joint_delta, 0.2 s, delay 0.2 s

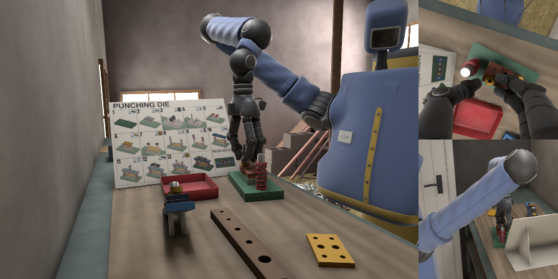R joints 136 29 -111 126 -69 34 92, 563 -70 103, -1 0 -100, -6 100 0, 26, tips 0 -25 175, 15 24 177, -15 23 177. Torso joints 456. Camera 1019 637 281, -43 -89 -15, -90 44 -3

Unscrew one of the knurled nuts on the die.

R487502499508505482507502t500499501i500501501m500501501
